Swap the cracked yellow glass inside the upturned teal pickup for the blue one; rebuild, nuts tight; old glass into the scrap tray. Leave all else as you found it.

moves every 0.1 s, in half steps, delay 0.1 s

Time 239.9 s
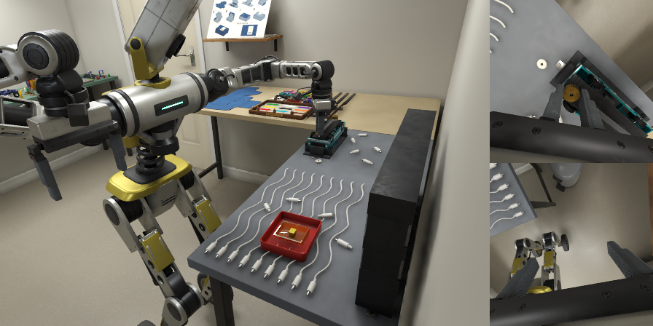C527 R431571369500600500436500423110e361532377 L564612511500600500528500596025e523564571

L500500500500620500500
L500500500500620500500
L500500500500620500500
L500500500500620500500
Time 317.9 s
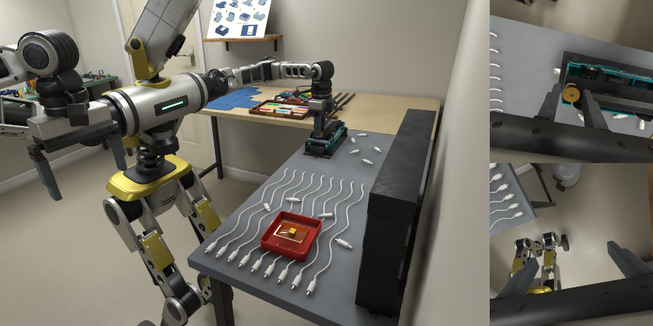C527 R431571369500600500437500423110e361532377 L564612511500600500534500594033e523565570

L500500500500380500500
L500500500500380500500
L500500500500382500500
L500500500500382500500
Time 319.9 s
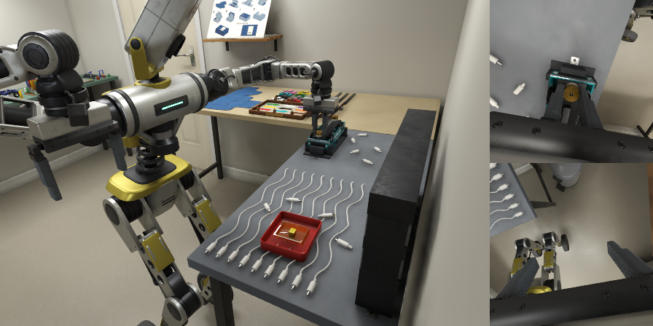C527 R431571369500600500436500423110e361532377 L564612511500600500420500561023e523565571

L500500500500536500500
L500500500500534500500
L500500500500534500500
L500500500500536500500
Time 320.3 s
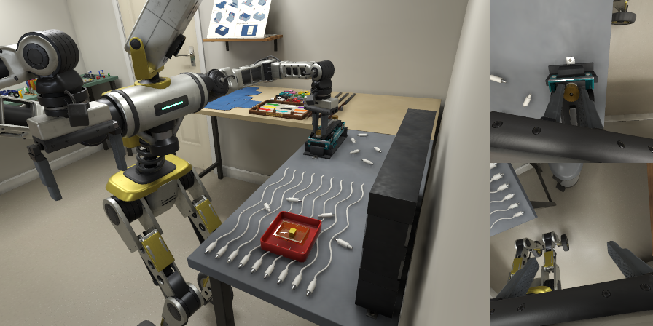C527 R431571369500600500436500423110e361532377 L564612511500600500439500579023e523565571

L500500500500536500500
L500500500500534500500
L500500500500534500500
L500500500500540500500
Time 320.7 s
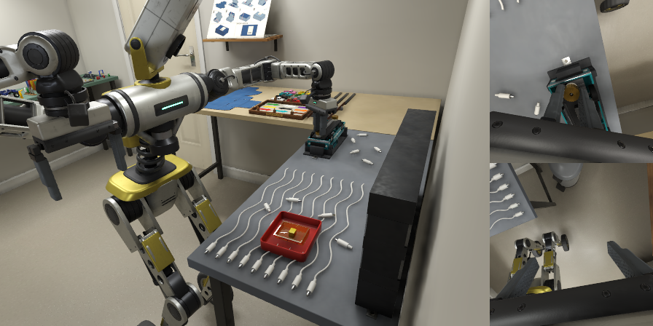C527 R431571369500600500436500423110e361532377 L564612511500600500462500593023e523565571

L500500500500564500500
L500500500500586500500
L500500500500574500500
L500500500500552500500
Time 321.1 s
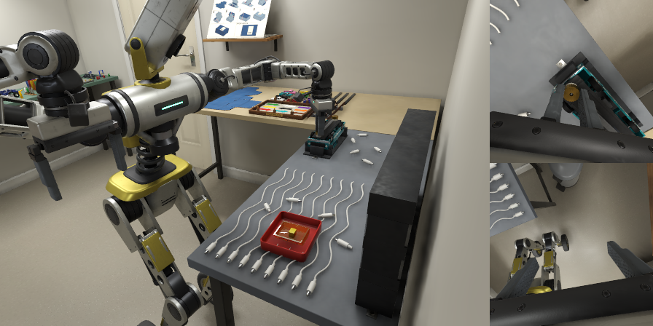C527 R431571369500600500436500423110e361532377 L564612511500600500512500599023e523565570

L500500500500538500500
L500500500500534500500
L500500500500536500500
L500500500500540500500
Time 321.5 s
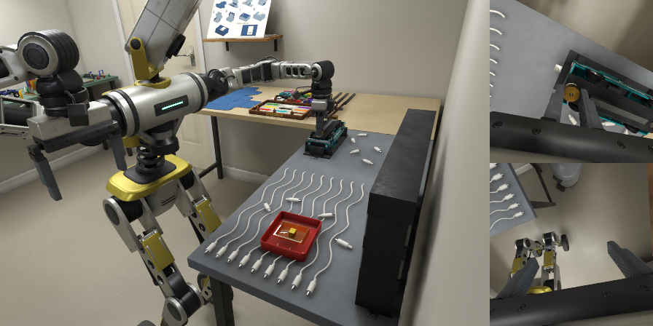C527 R431571369500600500436500423110e361532377 L564612511500600500540500592023e523565570

L500500500500564500500
L500500500500586500500
L500500500500574500500
L500500500500552500500
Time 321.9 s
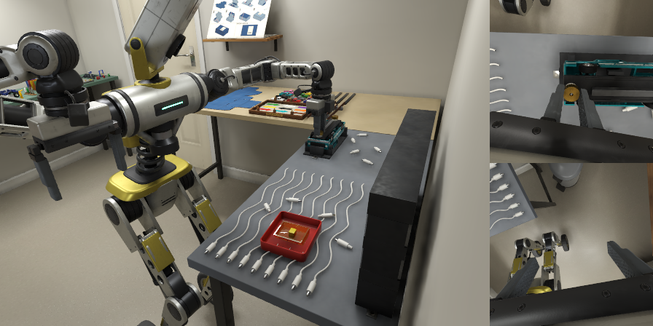C527 R431571369500600500436500423110e361532377 L564612511500600500579500561023e523565570

L500500500500538500500
L500500500500536500500
L500500500500536500500
L500500500500536500500
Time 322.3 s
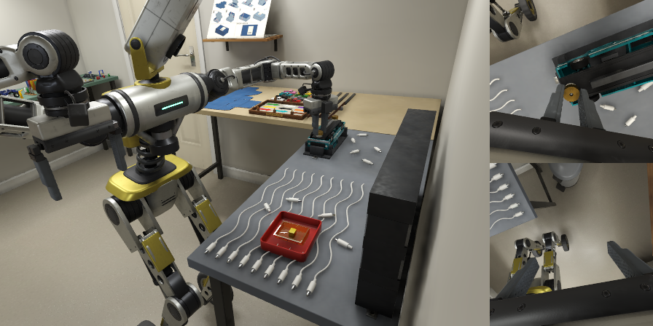C527 R431571369500600500436500423110e361532377 L564612511500600500594500535023e523565570

L500500500500534500500
L500500500500492500500
hold
hold
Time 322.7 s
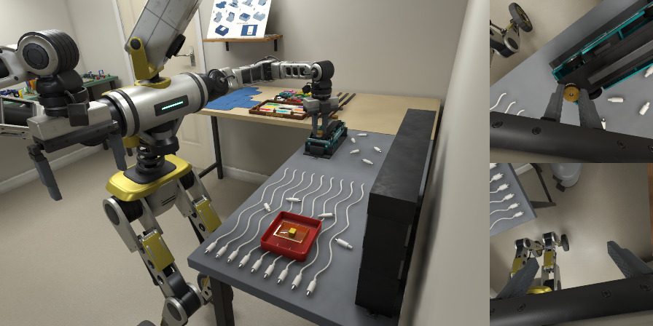C527 R431571369500600500436500423110e361532377 L564612511500600500596500528023e523565571

hold
hold
L500500500500500500513
hold
hold
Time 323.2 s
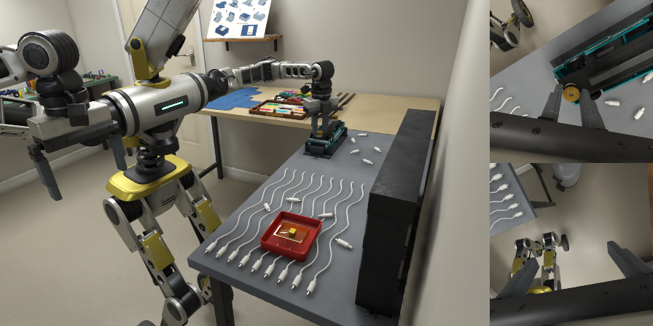C527 R431571369500600500437500423110e361532377 L564612511500600500596500528036e523565571

hold
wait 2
L500486500
L498468500500500500505
L492448500
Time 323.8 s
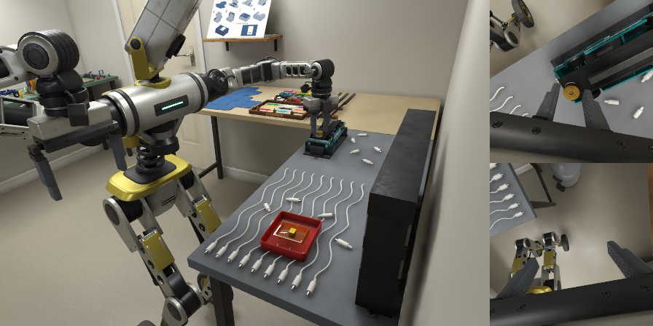C527 R431571369500600500437500423110e361532377 L564609511500600500596500529041e524565570

L484436500500500500518
L468432501
L452436503500500500515
L448444503
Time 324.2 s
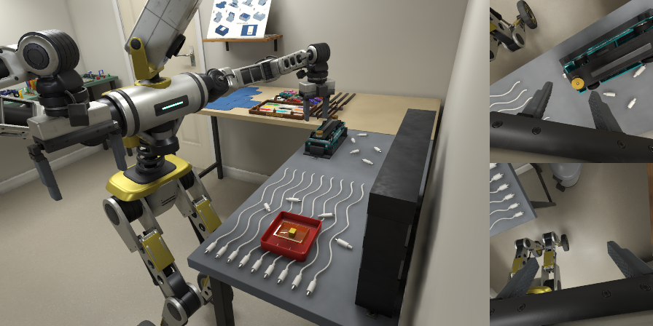C527 R431571369500600500436500423110e361532377 L557595511501600500596500528074e523562571

L454456503500500502506
L468470503
L480480502
L490490500
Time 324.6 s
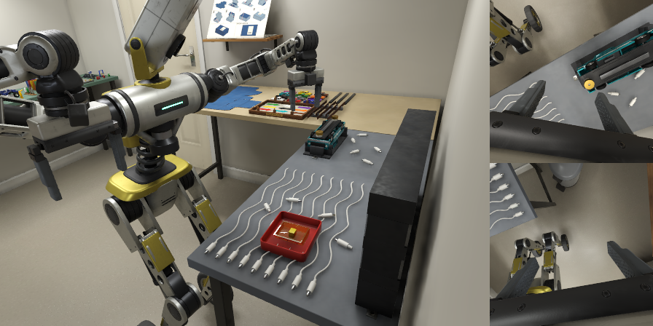C527 R431571369500600500436500423110e361532377 L550587512500600500596500529080e520558573

L496498500
hold
hold
hold
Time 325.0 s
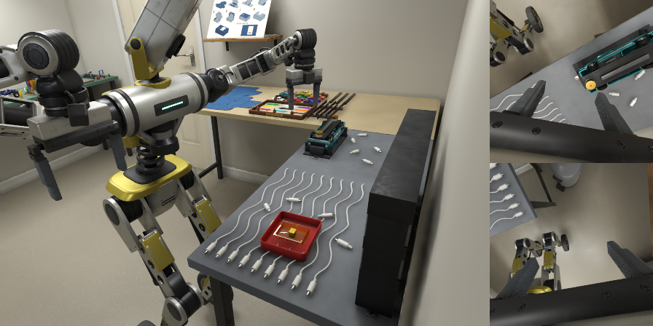C527 R431571369500600500436500423110e361532377 L549587512500600500596500528080e520558573

hold
hold
hold
hold
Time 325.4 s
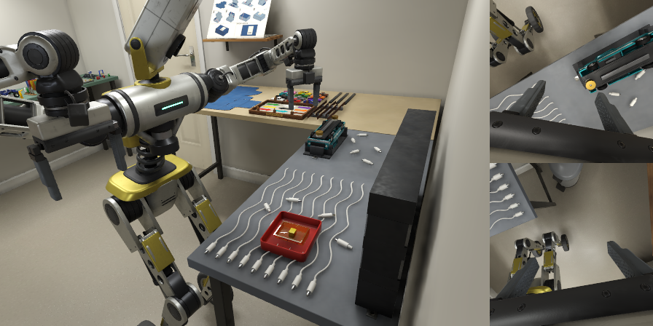C527 R431571369500600500436500423110e361532377 L549587512500600500596500528080e520558573

hold
hold
hold
hold
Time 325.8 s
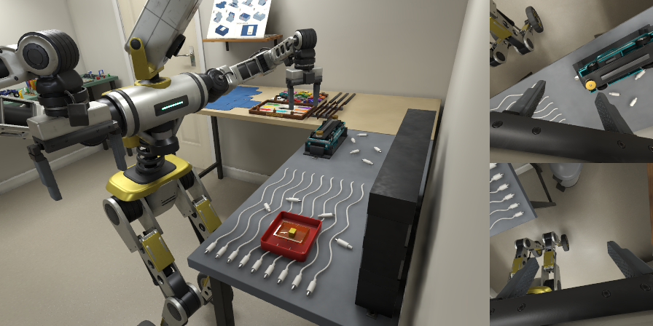C527 R431571369500600500436500423110e361532377 L549587512500600500596500528080e520558573

done
